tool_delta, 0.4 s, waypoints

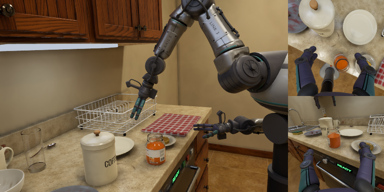R 193 313 772, -99 6 -9, -9 0 100, 83, tips 0 -50 96, 8 49 97, -8 49 97. L -39 206 712, -43 90 4, 9 0 100, 73, tips 0 43 96, 8 -42 97, -8 -41 97. Camera 408, -1 21 98, 100 6 0

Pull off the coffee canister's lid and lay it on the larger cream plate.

R500500500t500500500i500500500m500500500 L598435544496506509501t500499500i500500500m500501500
